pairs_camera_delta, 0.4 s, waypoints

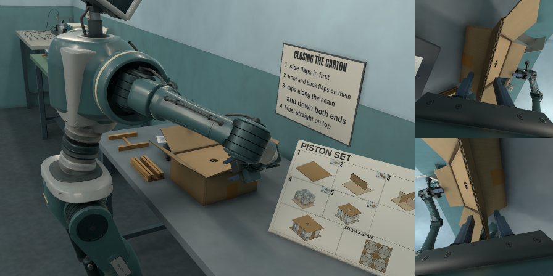R 71 103 1344, -48 27 83, 27 95 -15, 44. L -72 -35 1671, 41 80 -43, 36 -58 -73, 44. Base. Camera 733, 5 -93 -36

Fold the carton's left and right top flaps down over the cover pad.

R: position x=+0 y=+0 z=+0 grip=-40 | L: position x=+2 y=+5 z=-3 grip=-40 | base forward=+0 left=+0 turn_left=+0.0
